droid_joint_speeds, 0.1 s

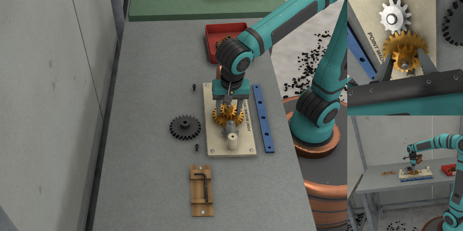R joints -40 -9 116 0 73 122, 438 312 47, 0 0 -100, 99 13 0, 54. Camera 469 1198 971, 11 -67 -73, -99 -13 -4

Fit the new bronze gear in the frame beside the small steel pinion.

[0.00, 0.00, 0.00, 0.00, 0.00, 0.00, 0.39]
